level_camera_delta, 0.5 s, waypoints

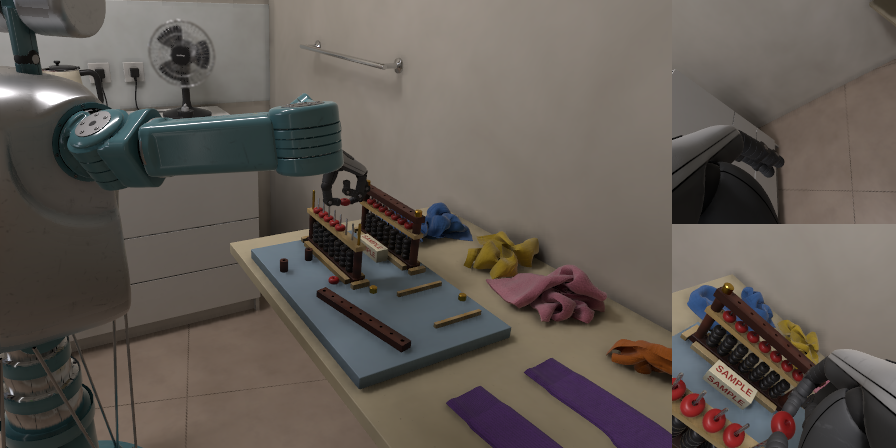R 35 410 1021, 0 100 0, 91 0 41, 9, tips 18 30 106, 18 64 107, 7 45 63. L -641 561 1307, -8 99 -11, -60 -14 -79, 96, tips 15 12 123, 21 -106 124, 4 -106 125. Base. Camera 1385, 2 40 92, 100 -4 0

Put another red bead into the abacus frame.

R507523493500491500491t501504498i501495498m500500500 L500500500500500500500 B500500500
